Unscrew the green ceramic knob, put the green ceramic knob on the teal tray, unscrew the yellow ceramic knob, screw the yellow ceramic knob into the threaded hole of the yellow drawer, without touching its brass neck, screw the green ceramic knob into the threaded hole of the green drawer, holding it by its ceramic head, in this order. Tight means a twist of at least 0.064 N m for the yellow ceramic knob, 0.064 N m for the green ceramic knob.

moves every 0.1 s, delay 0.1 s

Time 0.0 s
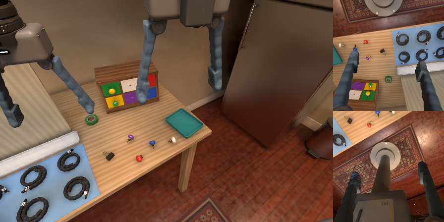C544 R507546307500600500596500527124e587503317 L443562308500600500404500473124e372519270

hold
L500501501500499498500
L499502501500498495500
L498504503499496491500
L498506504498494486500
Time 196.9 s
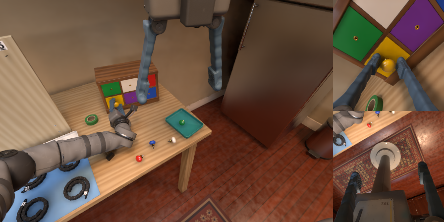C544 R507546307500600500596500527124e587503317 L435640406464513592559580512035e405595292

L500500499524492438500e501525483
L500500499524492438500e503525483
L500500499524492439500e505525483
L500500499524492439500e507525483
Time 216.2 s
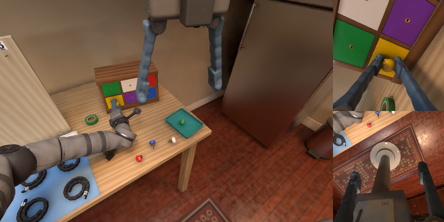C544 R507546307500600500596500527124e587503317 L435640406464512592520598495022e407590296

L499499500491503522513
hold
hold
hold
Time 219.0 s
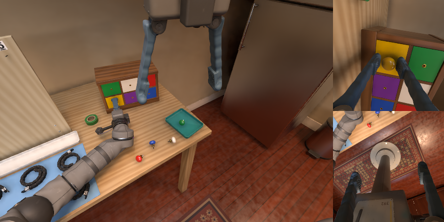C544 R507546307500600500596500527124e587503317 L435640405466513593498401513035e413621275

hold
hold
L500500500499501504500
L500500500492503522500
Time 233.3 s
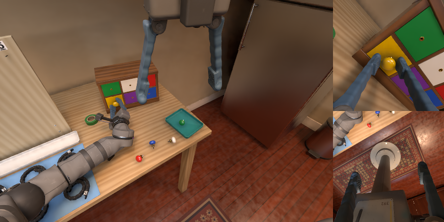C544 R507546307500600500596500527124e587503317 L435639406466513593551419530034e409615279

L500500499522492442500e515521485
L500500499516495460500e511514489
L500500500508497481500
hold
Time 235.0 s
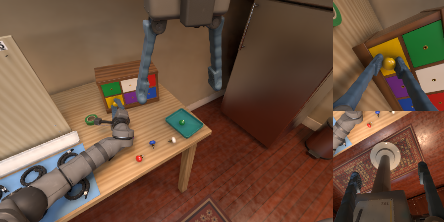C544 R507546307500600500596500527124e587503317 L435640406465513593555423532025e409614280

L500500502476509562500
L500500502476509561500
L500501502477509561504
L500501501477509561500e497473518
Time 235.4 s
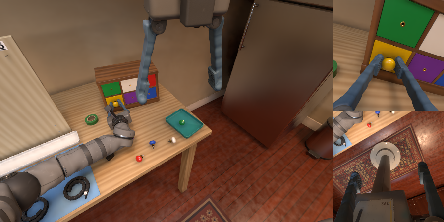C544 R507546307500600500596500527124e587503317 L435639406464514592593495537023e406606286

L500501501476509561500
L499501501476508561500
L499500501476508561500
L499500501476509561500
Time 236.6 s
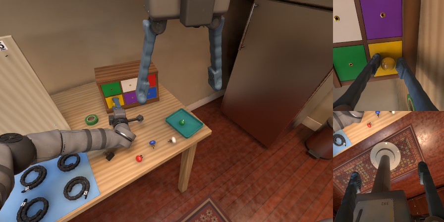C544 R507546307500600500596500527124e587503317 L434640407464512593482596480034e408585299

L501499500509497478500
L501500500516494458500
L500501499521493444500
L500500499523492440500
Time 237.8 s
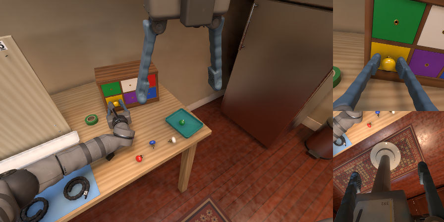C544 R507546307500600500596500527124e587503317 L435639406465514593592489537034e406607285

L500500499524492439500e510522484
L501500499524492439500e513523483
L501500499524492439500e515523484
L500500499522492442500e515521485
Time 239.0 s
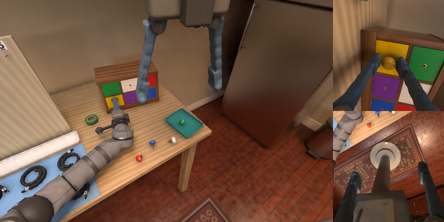C544 R507546307500600500596500527124e587503317 L435639406466513593499401513034e414621275

hold
L500500500499501503500
L500500500492503521500
L500500501484505541491
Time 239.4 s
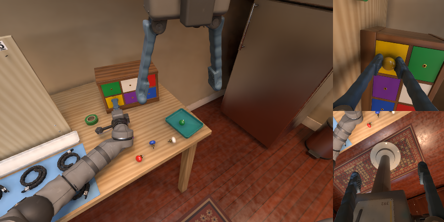C544 R507546307500600500596500527124e587503317 L435639406466512593500401513025e413620275

L500500501478507555500e485479516
L500500501476508560500e485476518
L500500501476508561500e486475518
L500500501477508561500e490476517
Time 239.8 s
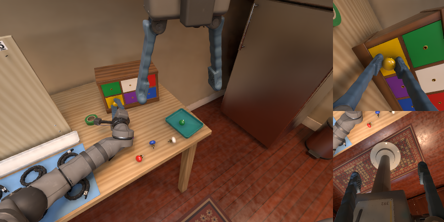C544 R507546307500600500596500527124e587503317 L435639406465513593556423532024e409614279

L500500501477509561500e492476517
L500500501476509561504e493475517
L500500501476509561500e495474517
L500500501476509561500e497474517
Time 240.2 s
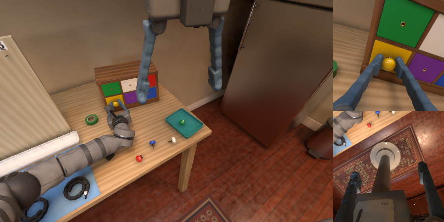C544 R507546307500600500596500527124e587503317 L435639406464513592593495537023e406606286

L500500502477509561500e498474517
L500500501477509561500e500474517
L499500501476508561504
L499500501476508561500
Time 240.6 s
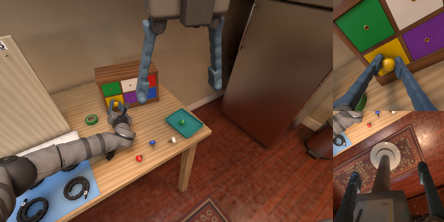C544 R507546307500600500596500527124e587503317 L435640407464512592562577514023e406594293

L499500501476508561500
L499500501478508558500
L499500501484505541500
L499500501491503522512
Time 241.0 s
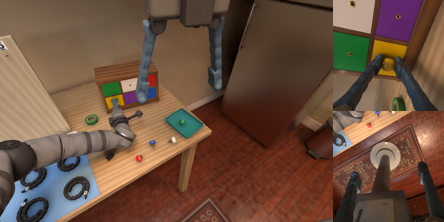C544 R507546307500600500596500527124e587503317 L435640407464512592501599488022e407588297

hold
hold
hold
hold
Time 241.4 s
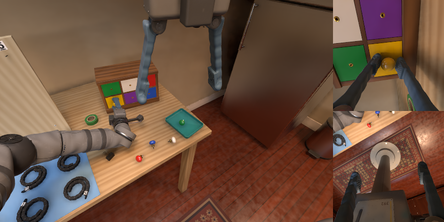C544 R507546307500600500596500527124e587503317 L434640407464512592481596480034e408586298

hold
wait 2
L501500500508497478500e498506496
L501500500516494457500e495516491
L500500499522492442500e493523486
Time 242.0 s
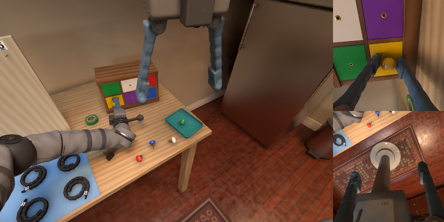C544 R507546307500600500596500527124e587503317 L435640407464512592496599485034e407588297

L500500499524492439500e494525484
L500500499524492439500
L500500499524492439500
L501500499524492439500
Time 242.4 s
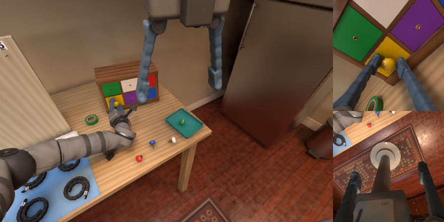C544 R507546307500600500596500527124e587503317 L435640407464513592559580512034e406595293

L501500499524492439500
L500500499524492439500e502524484
L500500499525492439500e504523484
L500500499525492439500e506523484
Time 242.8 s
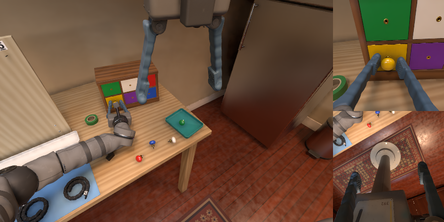C544 R507546307500600500596500527124e587503317 L435639406465514592593500536034e406606285

L500500499524492438500e508524483
L500500499524492438500e510524483
L500500499524492439500e512523483
L501500499524492439500e515523484
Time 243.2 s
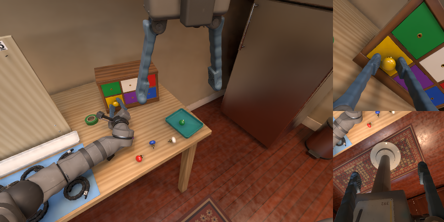C544 R507546307500600500596500527124e587503317 L435639406466514593566433534034e408613281

L500500499522492442500e515521485
L500500499515495460500
L500500500508497481500
L500500500503499495500
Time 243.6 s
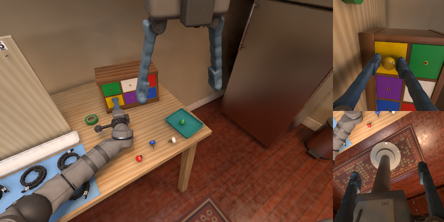C544 R507546307500600500596500527124e587503317 L435639406466513593500401514034e413620275

L500500500501500499485
hold
hold
hold
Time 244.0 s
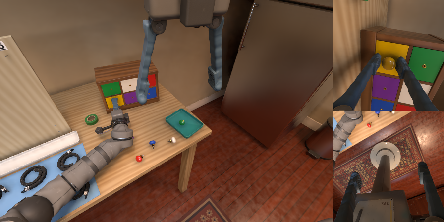C544 R507546307500600500596500527124e587503317 L435639406466512593498401512027e413621275

L500500500498500504500
L500500501491503522500
L500500501484506542500
L500500501479508555490e485479516
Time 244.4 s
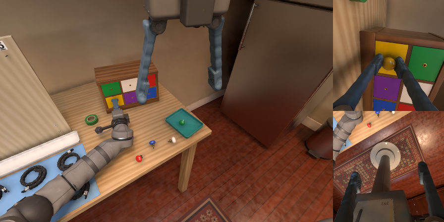C544 R507546307500600500596500527124e587503317 L435639406466512593507401516026e413620275

L500500501477508560500e486476518
L500500501476508562500e488476518
L500501502476508562500e491476518
L500501502476508562500e493476518
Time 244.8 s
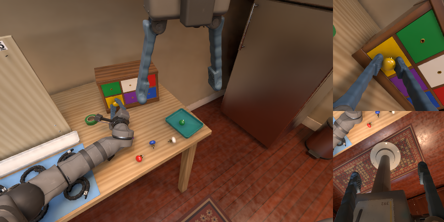C544 R507546307500600500596500526124e587503317 L435639406465513593576446536025e407610283

L500501502476508561500e494475518
L500501501476509561500e495474517
L500501501476509561504e497474517
L500501501476509562500e499474517
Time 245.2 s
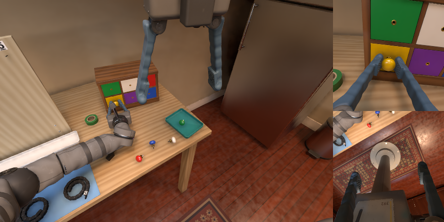C544 R507546307500600500596500527124e587503317 L435639407464513592593515534024e406603287

L499501501476509561500e500474516
L499501501477508561500e502474516
L499501501477508561504
L499500501476508561500
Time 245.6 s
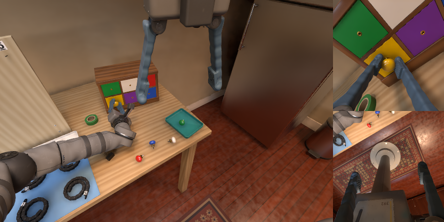C544 R507546307500600500596500527124e587503317 L435639407464512592547588507023e406592295

L499500501477508558500
L499500500484505541500
L499500500492503522512
hold
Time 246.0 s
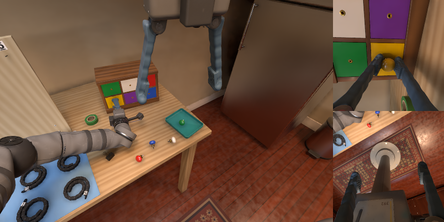C544 R507546307500600500596500527124e587503317 L435640407464512592485597482023e408586298

hold
L499499500500500500500
hold
hold
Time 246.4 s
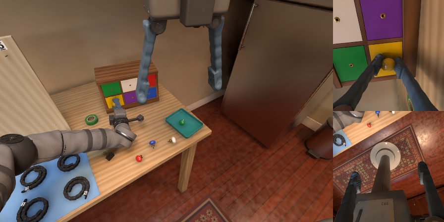C544 R507546307500600500596500527124e587503317 L434640407463512592481596480031e408586299

L501500501502500496500
L501500500508497478500
L500500500516495458500
L500501499521493444500e493521487
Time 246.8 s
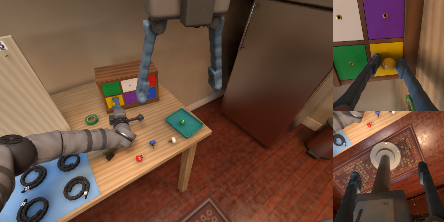C544 R507546307500600500596500526124e587503317 L435639407464512592490598484035e408587298

L500500499523492439500e494523486
L500500499524492438500e496524485
L500500499524492438500
L500500499524492439500
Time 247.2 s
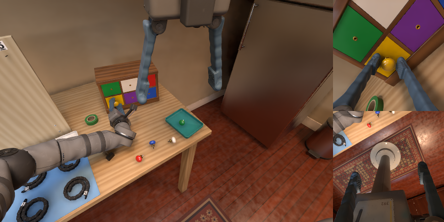C544 R507546307500600500596500527124e587503317 L435639407464514592559580511035e405595293

L501500499524492439500
L500500499524492439500e503525483
L500500499524492439500e504524484
L500500500524492439500e506523484
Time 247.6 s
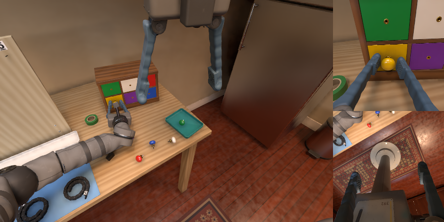C544 R507546307500600500596500527124e587503317 L435640406465514592593510534035e405604287

L500500499524492439500e509524483
L500500499524491439500e511524483
L500500499524491438500e512523483
L501500499524492438500e514522484
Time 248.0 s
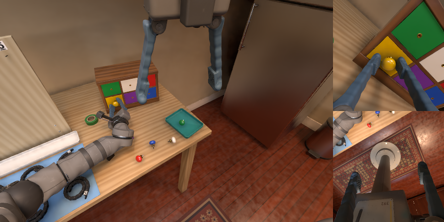C544 R507546307500600500596500527124e587503317 L435639406466514593566434534035e408613281

L500500499523492442500e515521484
L500500499516495461500
L501500500508497481500
L500500500
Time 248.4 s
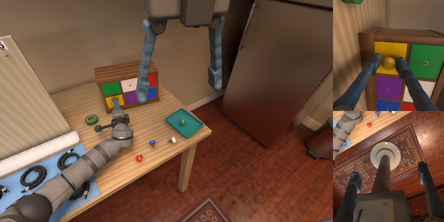C544 R507546307500600500596500526124e587503317 L435639406466513593501401514035e413620275

L500500500501500499484
hold
hold
hold
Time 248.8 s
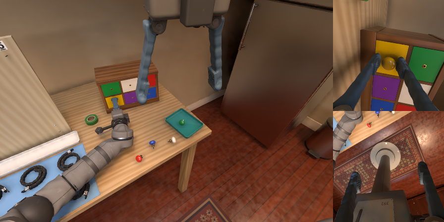C544 R507546307500600500596500527124e587503317 L435640406466512593498401512035e413621275

hold
hold
L500500500498500504500
L500500501491503522490
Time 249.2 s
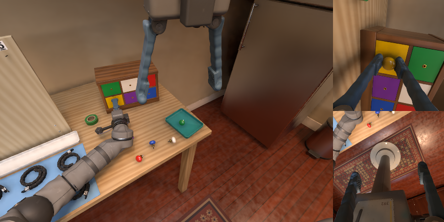C544 R507546307500600500596500527124e587503317 L435640406466512593499401512026e413621275

L500500501483505542500
L500500501478507555500e485479516
L500500501477508560500e485476518
L500500502477509561500
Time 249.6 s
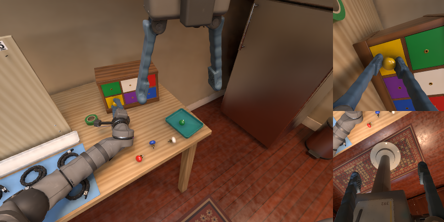C544 R507546307500600500596500527124e587503317 L435639406465513593547417530025e411617278

L500500502476509562500
L500500502476509562500
L500501502476510562500e492474518
L500501502476510561500e493472518
